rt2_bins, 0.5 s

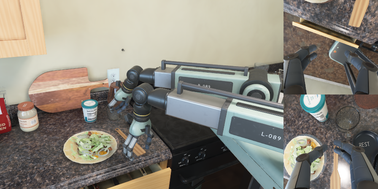R 493 -550 120, 31 -32 -89, -90 -42 -16, 15, tips 0 -17 145, 12 16 147, -12 16 147. L 450 -230 117, 2 1 -100, -88 -48 -3, 73, tips 0 46 146, 12 -44 147, -12 -44 147. Camera 640 440 707, -24 -86 -45, -97 25 5

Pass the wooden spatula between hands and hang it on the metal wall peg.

0 127 127 79 126 127 126 223 128 128 128 128 128 128 128 128 128 128 128 128 128 128 128 107 128 128 128 128 128 128 128 128 128
